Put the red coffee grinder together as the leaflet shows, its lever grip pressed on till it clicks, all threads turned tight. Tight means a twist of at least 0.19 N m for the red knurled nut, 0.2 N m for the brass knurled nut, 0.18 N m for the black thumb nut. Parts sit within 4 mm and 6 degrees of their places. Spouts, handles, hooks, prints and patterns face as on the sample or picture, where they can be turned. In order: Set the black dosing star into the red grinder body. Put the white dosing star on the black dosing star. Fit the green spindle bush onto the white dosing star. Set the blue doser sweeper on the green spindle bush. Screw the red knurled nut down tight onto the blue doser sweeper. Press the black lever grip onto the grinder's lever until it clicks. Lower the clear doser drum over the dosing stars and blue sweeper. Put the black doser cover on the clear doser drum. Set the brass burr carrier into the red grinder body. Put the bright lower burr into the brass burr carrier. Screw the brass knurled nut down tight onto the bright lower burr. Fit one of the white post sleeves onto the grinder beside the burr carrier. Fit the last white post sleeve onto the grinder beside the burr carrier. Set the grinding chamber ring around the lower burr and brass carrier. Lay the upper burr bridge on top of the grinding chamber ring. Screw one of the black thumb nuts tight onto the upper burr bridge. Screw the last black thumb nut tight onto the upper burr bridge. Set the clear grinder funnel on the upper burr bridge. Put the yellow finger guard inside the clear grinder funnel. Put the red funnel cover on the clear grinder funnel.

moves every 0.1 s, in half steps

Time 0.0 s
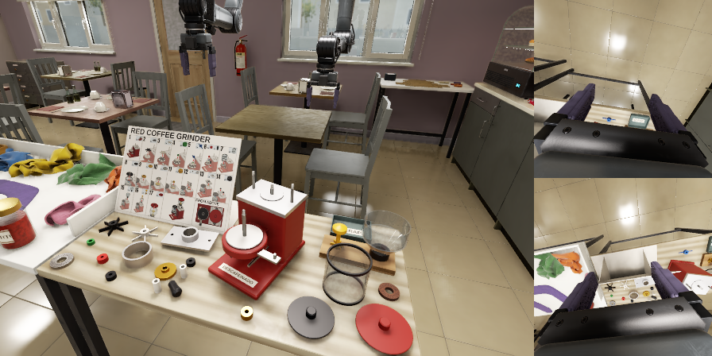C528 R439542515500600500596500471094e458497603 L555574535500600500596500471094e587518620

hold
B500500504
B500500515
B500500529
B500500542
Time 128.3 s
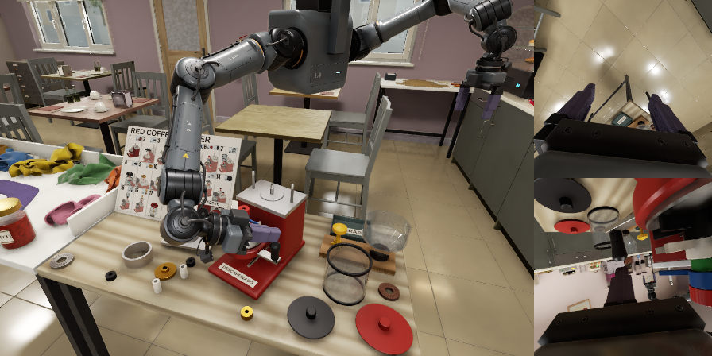C528 R507609377589534530468500595000e453535432 L666565477500600500523500403094e662478550

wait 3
R499504498
R499510498
R500510500
R501510502
R500510500
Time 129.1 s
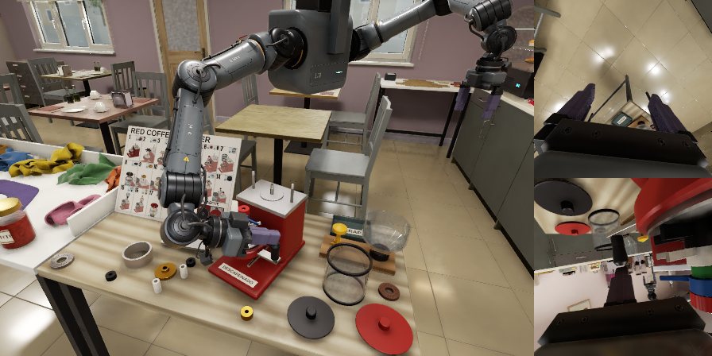C528 R506611376589534530468500595000e454536431 L666565477500600500523500403094e662478550

R500510500
R500512500
R499516503
hold
hold
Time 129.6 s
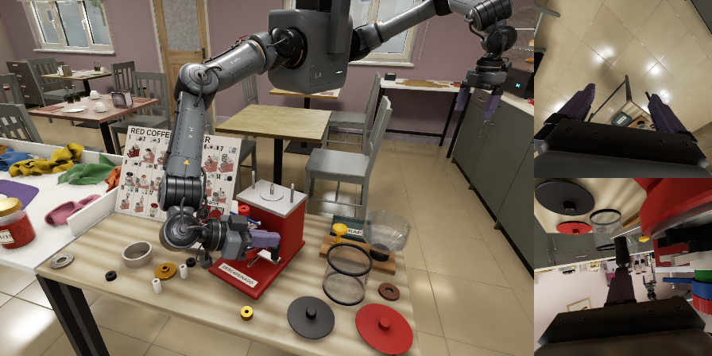C528 R506612375590533530468501595000e455538431 L666565477500600500523500403094e662478550

hold
R501518509
R501520509
R502524511
R502524511
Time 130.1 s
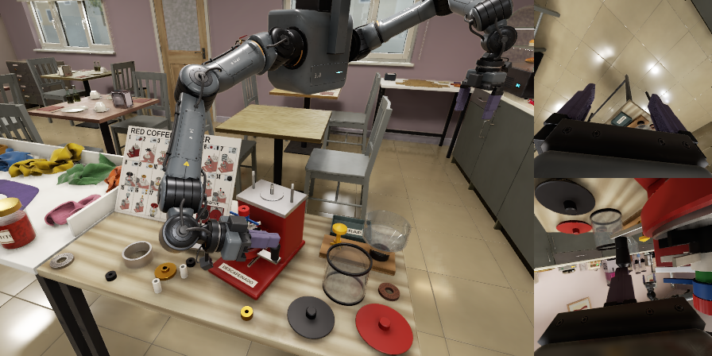C528 R506612375590532530468501595000e455539431 L666565477500600500523500403094e662478550

hold
R501524513
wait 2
R501528513
R501530513
R501532513
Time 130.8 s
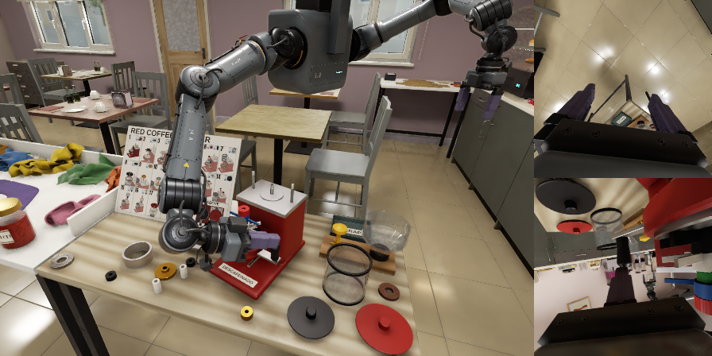C528 R506612374590531530468501595000e456540431 L666565477500600500523500403094e662478550

R502534515
hold
hold
hold
R502524518
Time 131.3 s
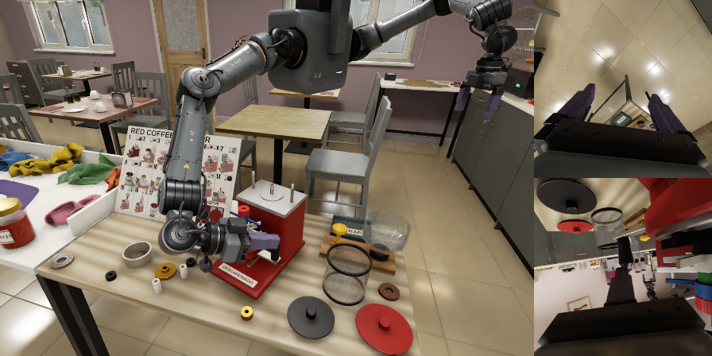C528 R506612374590531530468501595000e456540431 L666565477500600500523500403094e662478550

R503516519
R502506518
R501498516
R500488507
R500480500499500503534
